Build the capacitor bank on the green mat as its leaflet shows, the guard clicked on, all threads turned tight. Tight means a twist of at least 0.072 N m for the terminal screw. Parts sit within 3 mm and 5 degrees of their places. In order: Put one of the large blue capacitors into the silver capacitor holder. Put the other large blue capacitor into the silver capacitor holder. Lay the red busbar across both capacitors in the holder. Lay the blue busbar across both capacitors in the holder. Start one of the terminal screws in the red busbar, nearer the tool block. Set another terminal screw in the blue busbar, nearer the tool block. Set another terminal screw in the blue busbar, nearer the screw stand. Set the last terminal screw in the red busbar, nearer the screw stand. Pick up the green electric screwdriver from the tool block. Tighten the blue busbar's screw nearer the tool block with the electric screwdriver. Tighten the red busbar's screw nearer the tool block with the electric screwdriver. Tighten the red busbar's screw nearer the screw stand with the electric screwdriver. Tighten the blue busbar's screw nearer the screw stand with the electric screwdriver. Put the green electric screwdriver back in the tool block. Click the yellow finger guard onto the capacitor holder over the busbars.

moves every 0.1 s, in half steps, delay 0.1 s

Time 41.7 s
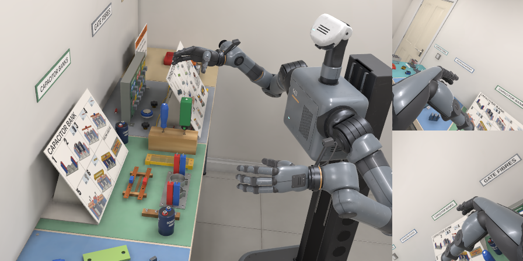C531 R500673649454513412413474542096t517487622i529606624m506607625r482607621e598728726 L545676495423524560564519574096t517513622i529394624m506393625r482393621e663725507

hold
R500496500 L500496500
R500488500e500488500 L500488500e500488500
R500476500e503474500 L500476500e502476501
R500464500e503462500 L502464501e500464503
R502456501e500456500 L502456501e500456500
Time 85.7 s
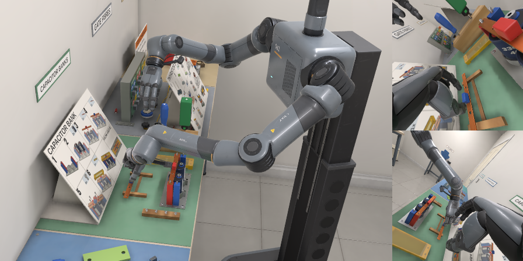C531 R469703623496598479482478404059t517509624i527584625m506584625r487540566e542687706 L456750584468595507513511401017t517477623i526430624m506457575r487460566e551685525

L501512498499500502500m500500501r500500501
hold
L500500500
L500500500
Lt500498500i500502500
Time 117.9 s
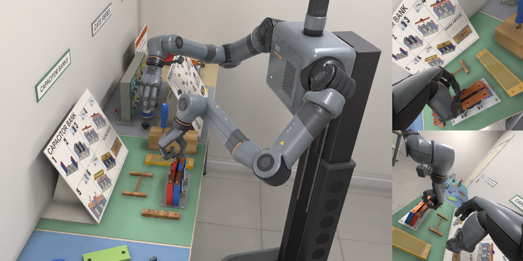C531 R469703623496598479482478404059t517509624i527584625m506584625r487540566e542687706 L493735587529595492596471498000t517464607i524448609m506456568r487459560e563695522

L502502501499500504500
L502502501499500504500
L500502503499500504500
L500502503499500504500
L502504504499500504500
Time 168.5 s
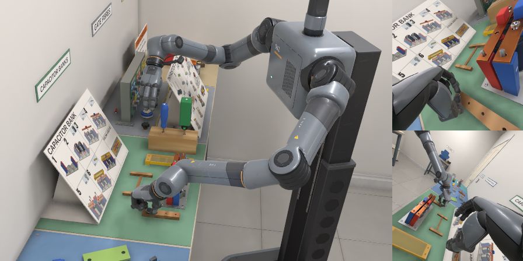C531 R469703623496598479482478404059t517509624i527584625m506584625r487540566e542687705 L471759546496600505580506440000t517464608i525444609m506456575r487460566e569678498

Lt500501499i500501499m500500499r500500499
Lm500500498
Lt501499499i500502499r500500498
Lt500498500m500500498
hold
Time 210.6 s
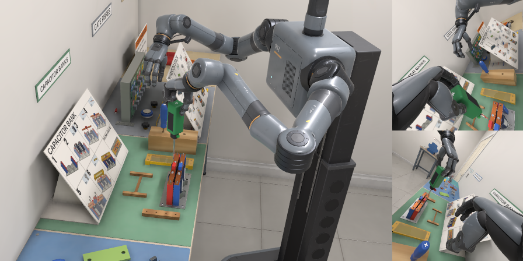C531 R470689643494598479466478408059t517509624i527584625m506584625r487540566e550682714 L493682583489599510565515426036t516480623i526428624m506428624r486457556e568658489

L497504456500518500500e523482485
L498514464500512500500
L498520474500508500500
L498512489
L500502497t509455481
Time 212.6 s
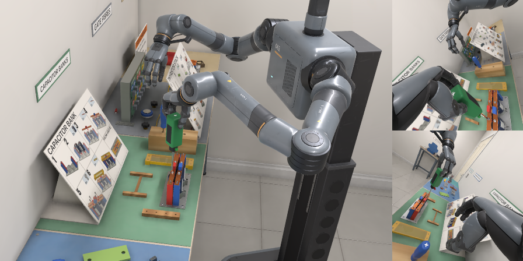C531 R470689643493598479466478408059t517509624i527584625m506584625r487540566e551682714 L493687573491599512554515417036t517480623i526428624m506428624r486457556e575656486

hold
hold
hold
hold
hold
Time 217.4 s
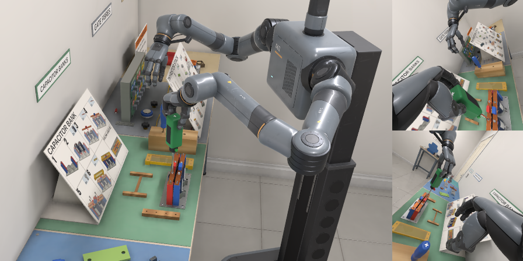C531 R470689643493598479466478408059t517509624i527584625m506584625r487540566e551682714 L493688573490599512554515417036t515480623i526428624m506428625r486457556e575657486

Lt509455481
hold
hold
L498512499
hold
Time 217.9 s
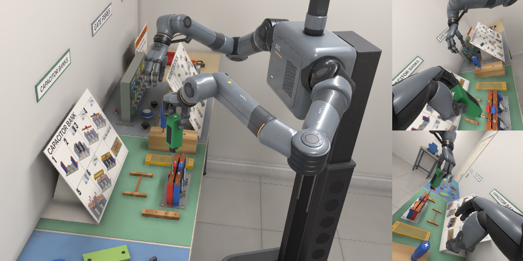C531 R470689643493598479466478408059t517509624i527584625m506584625r487540566e551682714 L493688573490599512554515417036t517480623i526428624m506428624r486457556e575657486

Lt506455481m500520492
hold
hold
hold
hold
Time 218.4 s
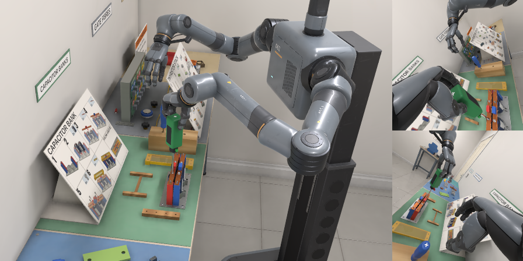C531 R470689643493598479466478408059t517509624i527584625m506584625r487540566e550682714 L493688573490599512554515417036t517480623i526428624m506428624r486457556e575657486

hold
hold
hold
hold
hold
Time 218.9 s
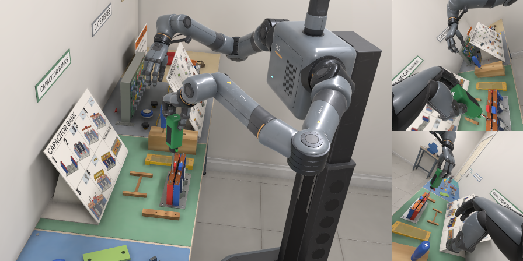C531 R470689643493598479466478408059t517509624i527584625m506584625r487540566e550682714 L493689573491599512554515417036t517480623i526428624m506428624r486457556e575657486

L500512500
hold
hold
L498510499
hold
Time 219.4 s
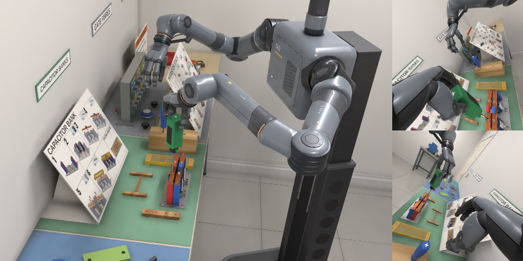C531 R471689643493598479466478408059t517509624i527584625m506584625r487540566e550682714 L493689573491599512554515417036t518480623i526428624m506428624r486457556e575657486

hold
hold
Lt501455481m500518494
hold
Lt498455481m500516495
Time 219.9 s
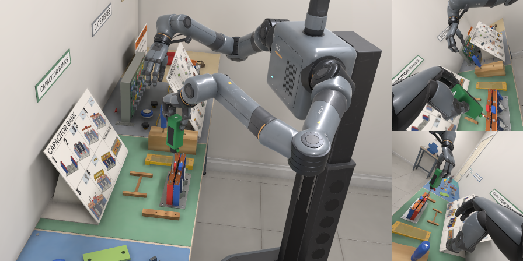C531 R470689643493598479467478408059t517509624i527584625m506584625r487540566e550682714 L493689572491599512555515418035t526480623i526427624m506432623r486457556e575657486

Lt494455481
hold
L499512502500506500500t493455481i499524493
hold
Lt492455481i499524493
hold
Lt491455481i499524493
hold
Lt490455480i499524493
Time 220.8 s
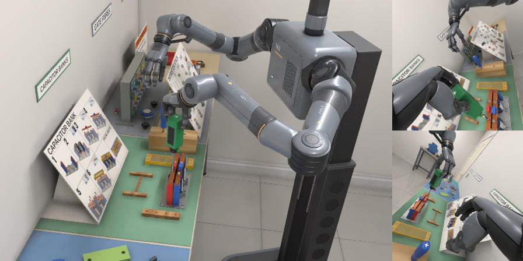C531 R471689643493598479466478408059t517509624i527584625m506584625r487540566e551682714 L493689573491599512556515418035t525480623i526426624m506431624r486457556e575657486

hold
hold
L498506499500494500500
L498500499500480500500t490455480i499524493
L497496500500476503500
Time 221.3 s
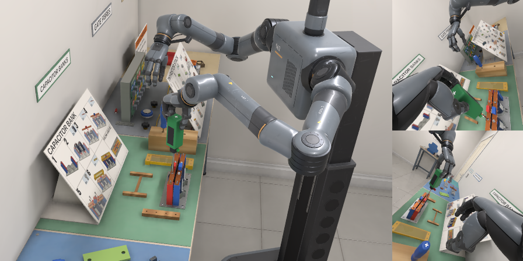C531 R470689643493598479466478408059t517509624i527584625m506584625r487540566e551682714 L493689573491599512559515421035t522480623i526426625m506430624r486457556e575657486

L497494500500478503500
L498492499499482502500t496456481i499524493m500520492
L498490499499488502500
L500488500499492502500
L500488500499496502500
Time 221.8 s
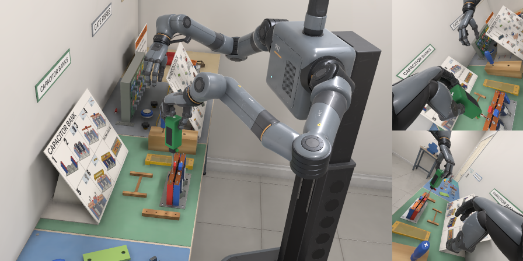C531 R470689643494598479466478408059t517509624i527584625m506584625r487540566e550682714 L492689573488599510575515435035t513479623i526427624m506427625r486457556e577659486

L500490500499498502500t502457482i499522493m500523491
L502490501499500502500
L502490501499500502500
L503490500499500502500t504457482i499522493
L503490500500500500500t505457482i499522494
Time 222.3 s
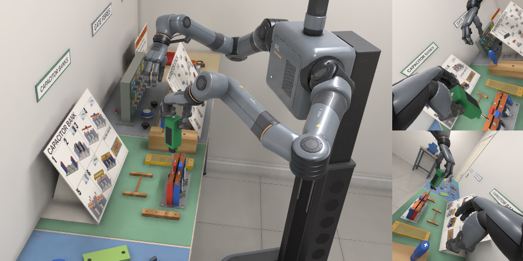C531 R470689643494598479466478408059t517509624i527584625m506584625r487540566e550682714 L492688573487599509579516440035t510479623i526428624m506427625r486457556e577660486

L503490500498500499500
L502492501497500500500
L502492501499500502500t507457482i499522493
hold
hold
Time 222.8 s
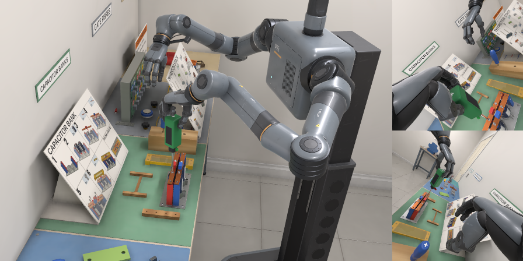C531 R470689643494598479466478408059t517509624i527584625m506584625r487540566e550682714 L492688573487599509580515442035t510479623i526428625m506427625r486457556e576660486

hold
Lt508456482i499521493
hold
hold
hold
L503494500500498500500t509456482i499522494
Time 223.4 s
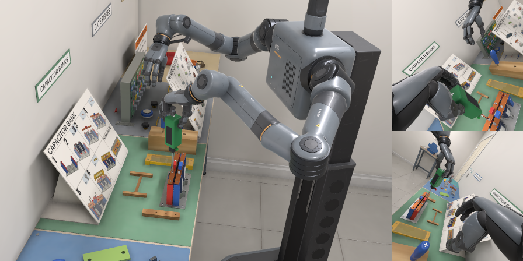C531 R470689643494598479466478408059t517509624i527584625m506584625r487540566e550682714 L492688573487599509580516442035t512480623i526428624m506427625r486457556e576660486

hold
L504494501
L504496501497498500500
hold
hold
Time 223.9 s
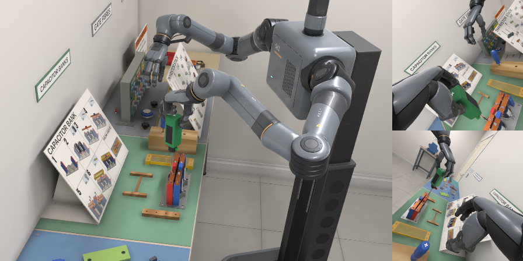C531 R470689643493598479466478408059t517509624i527584625m506584625r487540566e550682714 L492687573486599508581515444036t512480623i526428625m506427625r486457556e576660486

Lt510456481i499522493
hold
hold
hold
L503496500500504500500
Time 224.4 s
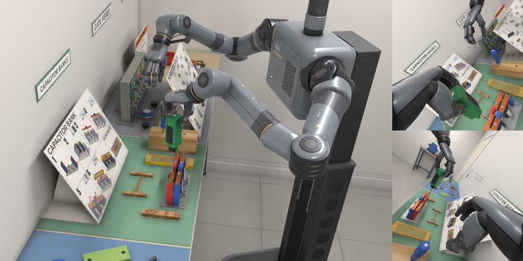C531 R470689643494598479466478408059t517509624i527584625m506584625r487540566e551682714 L492687573487599508581515444036t514480623i526428625m506427625r486457556e576660486

L503494500500510500500
L503492500501512498500
L506492499501512498500
L506492499500510500500
L506494499500510500500t509455481
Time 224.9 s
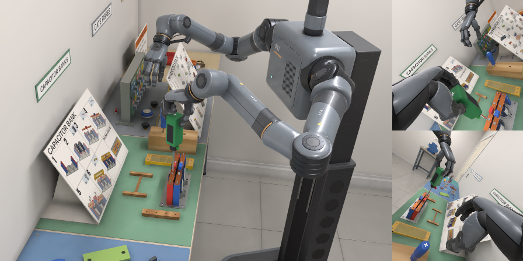C531 R470689643494598479466478408059t517509624i527584625m506584625r487540566e551682714 L493686572488599509576515436036t514480623i526428625m506427625r486457556e577658486

L506494499500512500500
L506494499500512500500
L506494499500512500500
L506496499500512500500
L506496499500512500500e503488495
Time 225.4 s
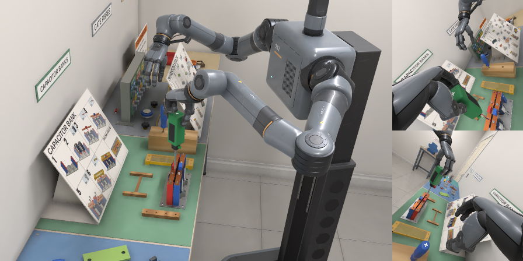C531 R470689643494598479466478408059t517509624i527584625m506584625r487540566e551682714 L494685572489599510569515429036t516480623i526428625m506428625r486457556e577656485

L507496500500512500500
L509498501501510498500
L510498500501510498500
L508498499500512500500
L508498499500512500500
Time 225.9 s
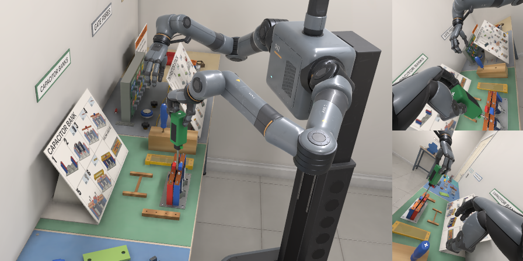C531 R470689643494598479466478408059t517509624i527584625m506584625r487540566e550682714 L496685572490599512560515422036t516480623i526428625m506428625r486457556e578654484

L508498499500512500500
L507498500500510500500
L504498501500506500500
hold
hold
